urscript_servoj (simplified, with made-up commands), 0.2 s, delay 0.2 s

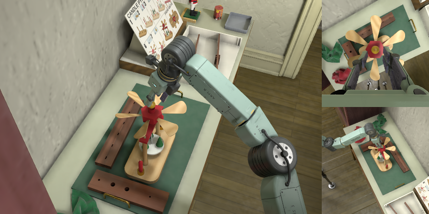R joints 83 113 -73 49 -85 99 13, 620 -557 1108, 25 -20 -95, -68 -73 -2, 41. Torso joints 604. Base. Camera 560 192 1910, 4 -66 -75, -100 -8 3
servoj([1.4545, 1.9721, -1.2814, 0.8527, -1.4902, 1.7196, 0.2254])
rq_move(169)
set_torso([0.604])
set_base([0.000, 0.000, 0.0000])

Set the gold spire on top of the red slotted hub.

servoj([1.4905, 1.9684, -1.0704, 0.9454, -1.5906, 1.8779, 0.2921])
rq_move(96)
set_torso([0.603])
